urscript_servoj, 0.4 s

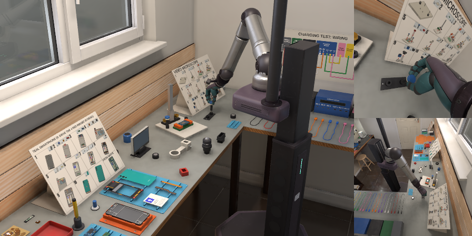R joints 40 63 16 101 6 -18 -27, 547 -199 90, 0 0 -100, 96 -26 -1, 19, tips 16 28 124, 23 61 125, 5 63 125, -10 41 57, -21 41 51. Torso joints 808. Base. Camera -903 1639 1053, 62 -66 -42, -73 -68 -1
servoj([0.6904, 1.0992, 0.2825, 1.7557, 0.0995, -0.3090, -0.4740])
rq_move(203)
set_thumb([0.016, 0.028, 0.124])
set_index([0.023, 0.061, 0.125])
set_middle([0.005, 0.063, 0.125])
set_ring([-0.010, 0.041, 0.057])
set_little([-0.021, 0.041, 0.051])
set_torso([0.808])
set_base([0.000, 0.000, 0.0000])

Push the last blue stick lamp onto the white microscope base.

servoj([0.4582, 0.9259, 0.1942, 1.8486, 0.2921, -0.2768, -0.4307])
rq_move(244)
set_thumb([0.016, 0.048, 0.118])
set_index([0.022, 0.053, 0.122])
set_middle([0.005, 0.052, 0.121])
set_ring([-0.011, 0.042, 0.056])
set_base([0.000, 0.000, -0.0003])
